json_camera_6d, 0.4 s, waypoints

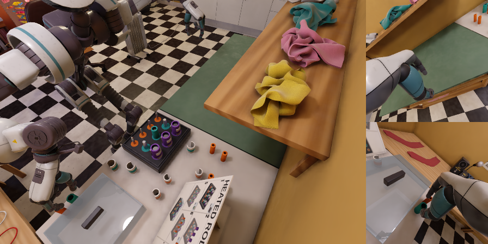R -412 261 617, 4 63 78, -33 74 -58, 24, tips 22 27 153, 22 89 155, 9 54 92. L 69 -512 1022, 3 62 78, -87 -37 33, 34, tips 21 -21 153, 21 -95 155, 9 -54 93. Base. Camera 722, -3 -62 -78
{"right": {"position": [-0.412, 0.261, 0.617], "rotation": [0.942, 0.236, -0.237, -0.333, 0.743, -0.581], "gripper": 0.024, "thumb": [0.022, 0.027, 0.153], "index": [0.022, 0.089, 0.155], "middle": [0.009, 0.054, 0.092]}, "left": {"position": [0.069, -0.512, 1.022], "rotation": [-0.498, 0.691, -0.524, -0.866, -0.374, 0.331], "gripper": 0.034, "thumb": [0.021, -0.021, 0.153], "index": [0.021, -0.095, 0.155], "middle": [0.009, -0.054, 0.093]}, "base": [0.000, 0.000, 0.000]}

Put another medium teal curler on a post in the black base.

{"right": {"position": [-0.414, 0.266, 0.627], "rotation": [0.942, 0.237, -0.237, -0.333, 0.742, -0.582], "gripper": 0.020, "thumb": [0.021, 0.031, 0.153], "index": [0.023, 0.084, 0.155], "middle": [0.009, 0.054, 0.093]}, "left": {"position": [0.069, -0.512, 1.022], "rotation": [-0.498, 0.691, -0.524, -0.866, -0.374, 0.331], "gripper": 0.033, "thumb": [0.021, -0.020, 0.153], "index": [0.021, -0.096, 0.155], "middle": [0.009, -0.055, 0.092]}, "base": [0.000, 0.000, 0.000]}
